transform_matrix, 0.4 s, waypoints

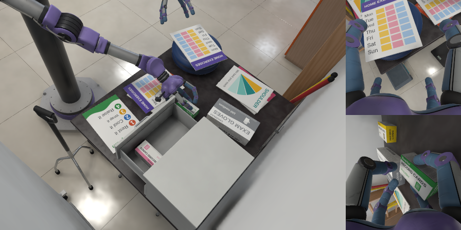R 919 -156 811, 84 -20 -50, -18 77 -62, 59, tips 0 -33 176, 50 -5 178, -5 45 178, -31 0 176. L 672 325 897, 52 -54 -67, -36 -84 40, 195, tips 0 110 179, 110 0 179, 0 -110 179, -110 0 179. Camera 973 -899 1949, -9 50 -86, 94 33 10
right matrix: -0.507 -0.182 0.843 0.919 -0.610 0.766 -0.201 -0.156 -0.609 -0.616 -0.499 0.811; gripper: 0.059; thumb: 0.000 -0.033 0.176; index: 0.050 -0.005 0.178; middle: -0.005 0.045 0.178; ring: -0.031 0.000 0.176
left matrix: 0.776 -0.362 0.516 0.672 -0.037 -0.844 -0.536 0.325 0.630 0.397 -0.668 0.897; gripper: 0.195; thumb: 0.000 0.110 0.179; index: 0.110 0.000 0.179; middle: 0.000 -0.110 0.179; ring: -0.110 0.000 0.179

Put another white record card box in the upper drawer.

right matrix: -0.507 -0.182 0.843 0.920 -0.610 0.766 -0.201 -0.156 -0.609 -0.616 -0.499 0.816; gripper: 0.042; thumb: 0.000 -0.031 0.176; index: 0.038 0.000 0.176; middle: 0.000 0.034 0.175; ring: -0.029 0.000 0.175
